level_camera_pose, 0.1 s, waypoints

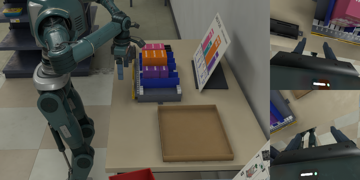R -66 695 1330, 0 100 0, -17 0 -99, 102. L -59 850 1848, 21 98 0, 2 -1 -100, 59. Base. Camera 1797, -1 51 86, 100 3 0
R484674582500600500483500401102 L485713712521598500502499400059 B500500500

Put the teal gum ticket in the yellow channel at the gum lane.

R484674583499600500484500401102 L483712728521598500503500400059
